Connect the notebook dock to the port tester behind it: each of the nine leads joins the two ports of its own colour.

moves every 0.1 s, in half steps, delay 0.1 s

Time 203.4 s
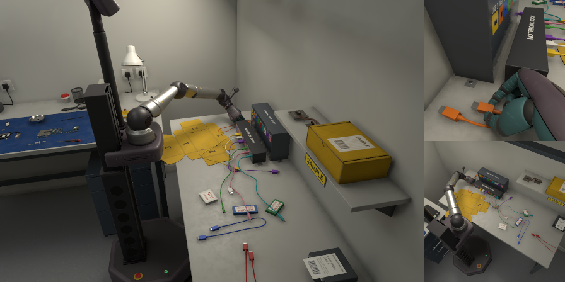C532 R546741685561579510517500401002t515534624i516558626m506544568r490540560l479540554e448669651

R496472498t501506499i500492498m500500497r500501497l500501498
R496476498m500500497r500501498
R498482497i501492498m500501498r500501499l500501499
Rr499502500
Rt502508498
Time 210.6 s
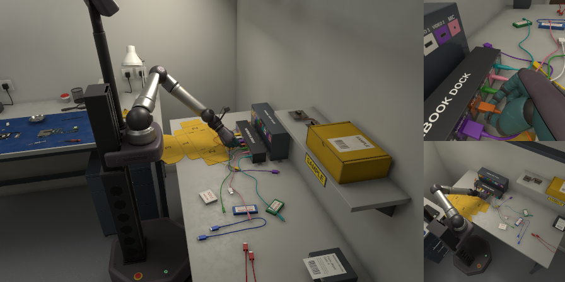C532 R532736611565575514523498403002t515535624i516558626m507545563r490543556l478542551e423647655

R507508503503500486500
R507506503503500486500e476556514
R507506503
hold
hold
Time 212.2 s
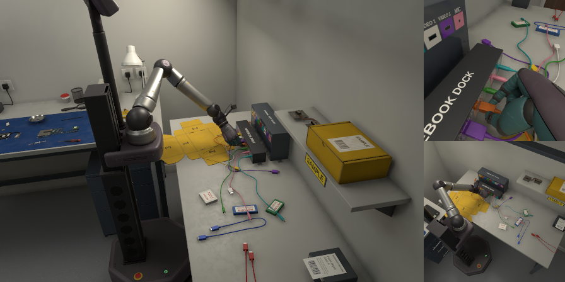C532 R533735611549586510522498403001t514536623i516559626m507545563r490543556l478542551e433636649

Rt508532484
hold
hold
R507502503504500488500
R505506504506500477500
R502508503508498465500
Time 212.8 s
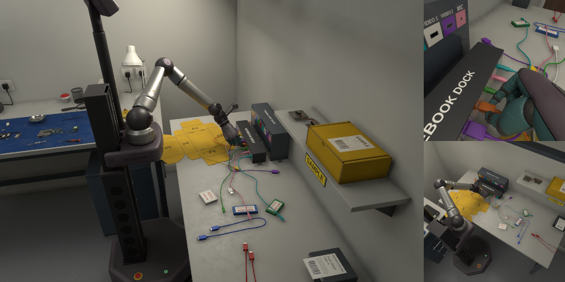C532 R533734611547588509522498403001t514536623i516559626m507545563r490543556l478542551e434635648

R505510504508498463500
R505512504507498461500
R505512504508498463500
R507510503505498472500
R509506503505498482500
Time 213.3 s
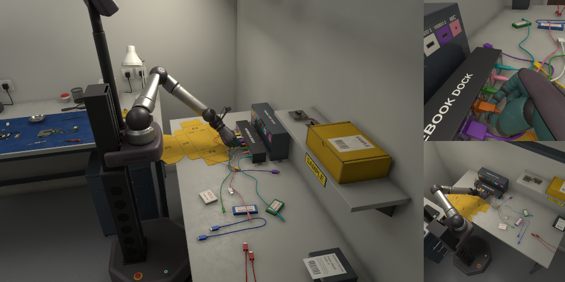C532 R533736611566574513522497402001t515536623i516559626m507545563r490543556l478542551e423651656

hold
hold
hold
hold
R512502504500498510500
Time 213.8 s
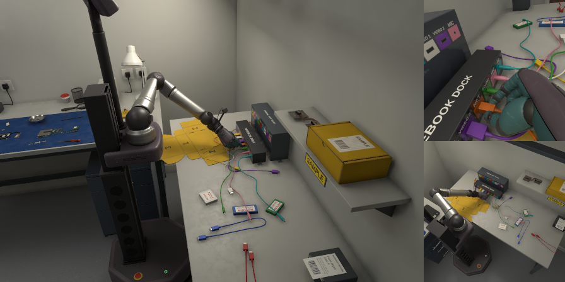C532 R533736611571569514522497402001t515536623i516559626m507545563r490543556l478542551e419657658

R513498505496498519500
R515496507496498527500t507531485
R515494507496500527500
hold
R513498505500498510500
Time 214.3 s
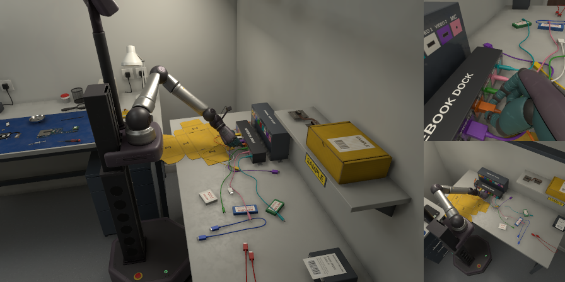C532 R533735611562578512522498402001t515536623i516559626m507545563r490543556l478542551e425648655

hold
R511500505
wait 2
R507500503
R500500500
R496500498
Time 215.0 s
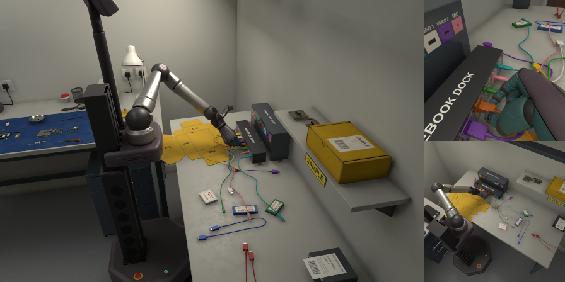C532 R533735612559580512522498403001t515535623i516559626m507545563r490543556l478542551e427644653

R493500497t505524490i505473488
R493500497t501509497i501490497
R495500496t499499500i500501500
Rt499497500i500503500
Rt499496500i500505500
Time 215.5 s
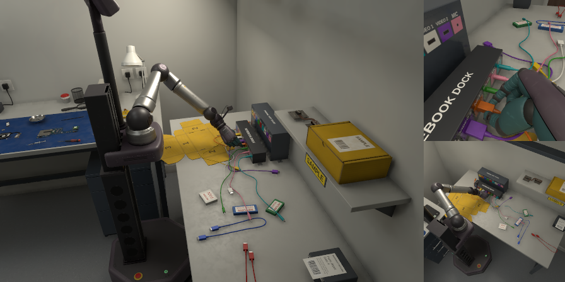C532 R533735611559579513523498403003t516534624i515560626m507545563r490543556l478542551e426644654

Rt499495500i499505499m500499505r500498503l501499504
Ri499503499m500499504r500499503l500499503
Rt499499500i499500499m499499507r500498506l501498506
Ri500499500r500499504l500500503
R496492498t499501501m500501504l500500503
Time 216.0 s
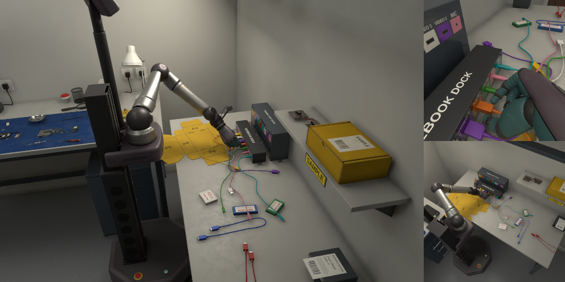C532 R532735611559580513523498403010t515529624i515565625m507544568r490542560l478540555e426644654

R493484497m500501503r500500502l500500502
R485470496500502500500m500500502r500500502
R474460494502504499500m500500502
R456456492502506499500m500500502r500500502l501500501
R440458487503508498500m500500502
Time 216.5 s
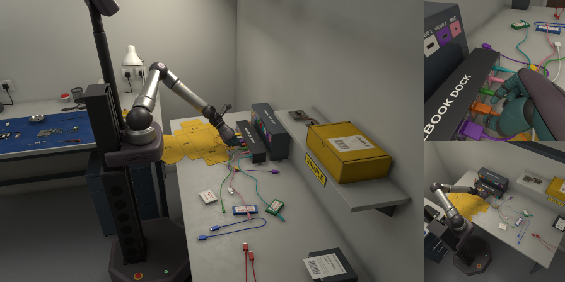C532 R531732611559580512522498403009t515530625i515564626m506544572r490541564l478540558e424641653

R440466487503508498500
R452474490r500499501l500499501
R468484493502504499500
hold
hold
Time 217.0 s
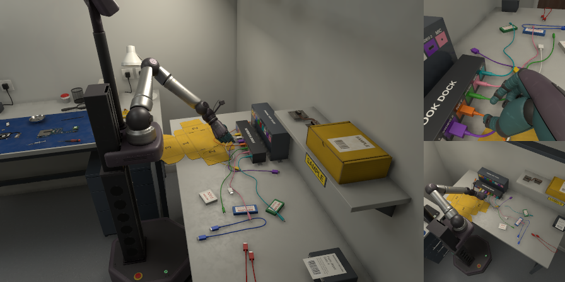C532 R521726609561579511518500402009t515530625i515564625m506544574r490540566l479539560e414635652

hold
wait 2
Rt500495500i499506501
Rt500483502i499520502
Rt500469501i499533500
Rt501465498i501534497
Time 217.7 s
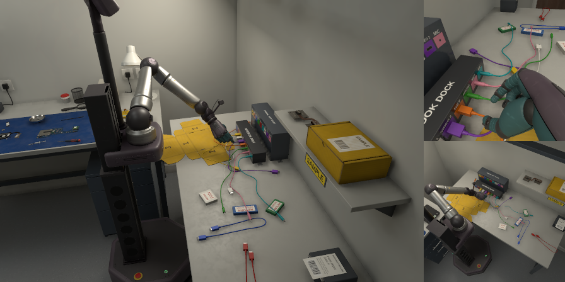C532 R520725609561579511518500402018t514524625i514571627m506544574r490540566l479539560e414635652

Rt501474496
hold
hold
hold
R497500488501504502500t500503501i500497501
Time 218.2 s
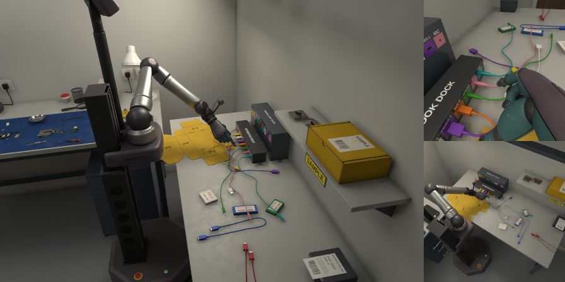C532 R520725609561579511518500402071t515488623i515605624m506544574r490540566l479539560e414635652

R495502475499510503500t500510503i500495502m500500499l500500499
R490504451501518504500t500509501i500496501m500499500e528488491
R487506429500526507500t500512500i500488501m500499500
R484508406501534509500t500509498m500500501
R482510393501540509500t500508494i500493498
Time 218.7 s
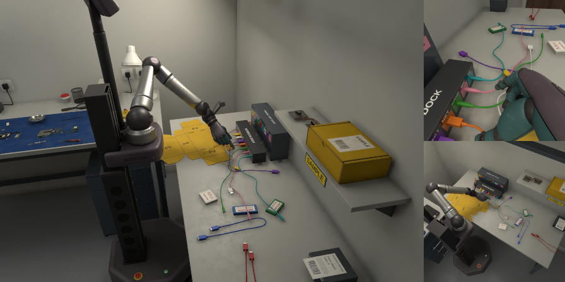C532 R519726602560580505508500400053t516501625i515594627m506543574r490540566l478539559e417634651

R482510396501538509500t500510488i500493490
R484508409503534508500t500511484i500489483l500500501
R488504433502524506500t501510487i501489484m500500499
R493502454501516504500t501512493i501490491
R494502463499512503500i501490497
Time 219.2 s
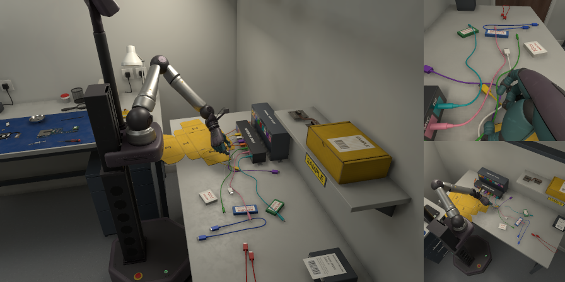C532 R516728584555583493486501401029t516517608i516577609m506544574r490540566l478539560e428631648

R492502460502514503500t501511499i501489499
R489504442503522505500t500501499i501498499l501501499
R486506420505530507500t500498500i501496500l501500500
R483508398503538508500t500500501i500499500
R482510382504542509500t500502499i501491498m500500498r500501498l500500498e594492453
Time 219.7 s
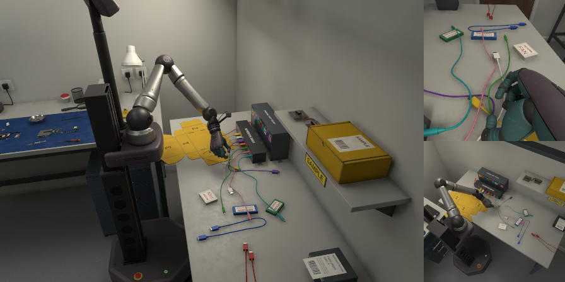C532 R515729573551585487472502404016t517524606i518567607m506543574r490540566l479539560e435630645

R479512371507546510500t500502500i500498500m500500501r499500500l500501500
R479512367507548510500t500503499i500497500m500500501
R478512365508550509500t501509497i501494498m500500498r500500498l500500499
R479510367508548509500t500502500i500499500m499500500r501500500l500499500
R480510375507546507500t500500501i499503501m500500501r500500501
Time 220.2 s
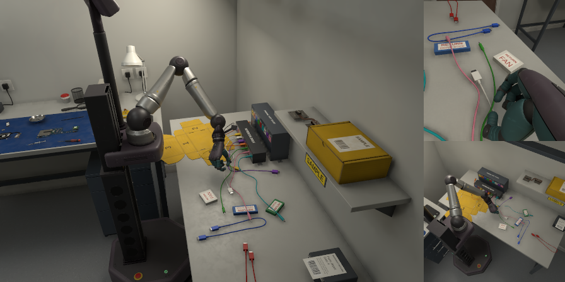C532 R511732548539589476444503417005t517532605i518560606m506543573r490540565l479539559e455629634

R481508387507540507500t500497502i499505502
R485508411506532505500
R490506432505524504500
R492504452504516502500
R494502463503512501500
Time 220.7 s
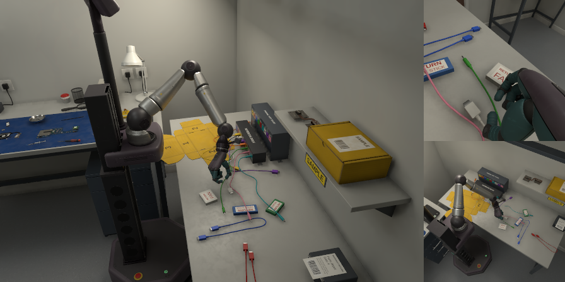C532 R507734529530591472426504433009t517530606i518564608m506543574r490540566l479539559e470630620

R491504458503516501500
R489506442504520502500
R487508417507530503500
R485510396508536504500e560514400
R483510390509540503500
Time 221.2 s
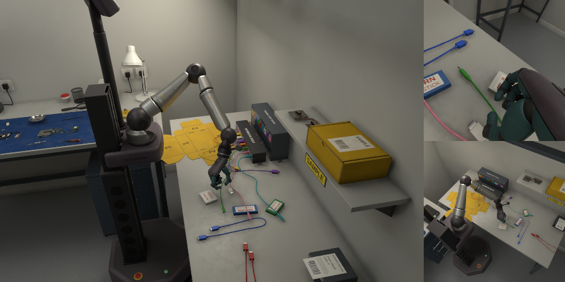C532 R506735518524592471417504444010t517530606i518564608m506543574r490540566l479539559e477632612

R484512395508538502500
R486508415507530500500
R488506440506520501500
R492502467503512501500
hold
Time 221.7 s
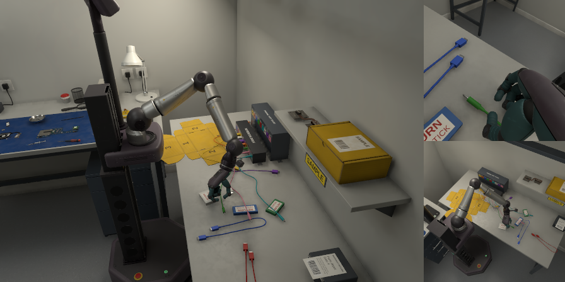C532 R503737501517594471407505463010t517530606i518564608m506543574r490540566l479539559e487635593

hold
R499500498
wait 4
R498500501
hold
hold
R503506493
R504514485
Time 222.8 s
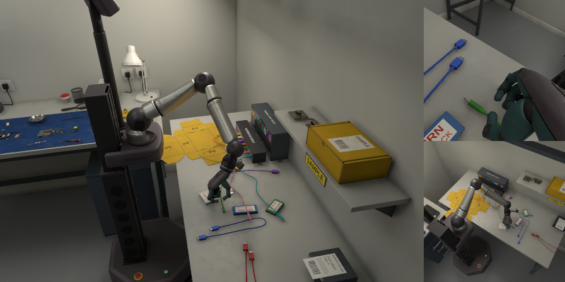C532 R503737500516594471407505465010t517530606i518564608m506543574r490540566l479539559e487636591

R509524474
R513534469
R511536473
R506536481
R500528490
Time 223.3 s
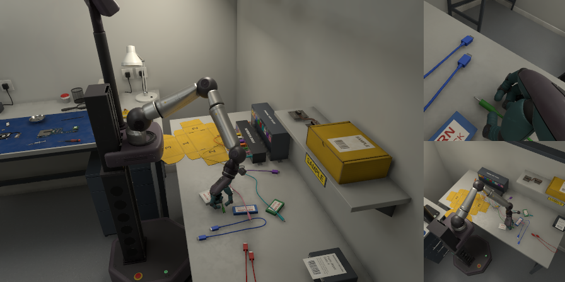C532 R505742495516594471407505465010t517530606i518564608m506543574r490540566l479539559e490640587

R499520496
R499512498
R498506501
R498506501
Rl501501501
Rt500505500i500496500l500501500
hold
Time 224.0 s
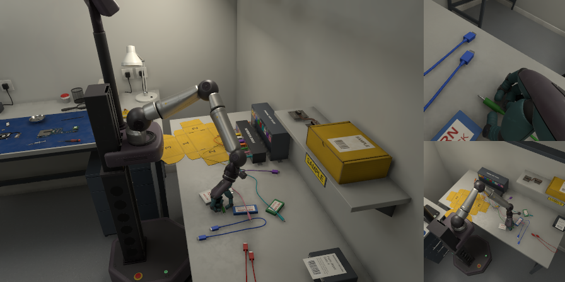C532 R505745495516595471407505465009t517530606i518564607m506543574r490540566l479539559e491643585

Ri500496501
Rt500502500i500496501
Ri500496501
Rt500497500i501495500l500500501
Rt500500499i500498499
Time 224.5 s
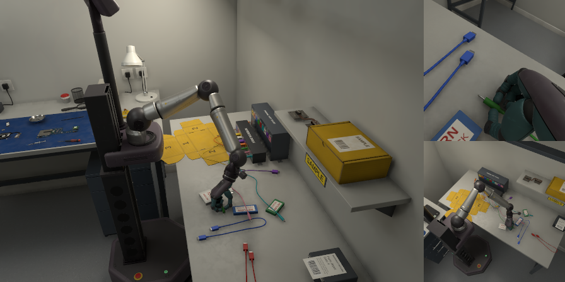C532 R505745495516595472406505465002t517535607i518559608m507543574r490540566l479539559e491643585

Rt501507496i501494496m500500497r500500498l500500498
Rt502514492i502490493r500500497
Rt502514492i502489493m500500497l501500497
R498502501t502514493i503487493m500500497r500500497l501501497
R497496499m500500497r500500497
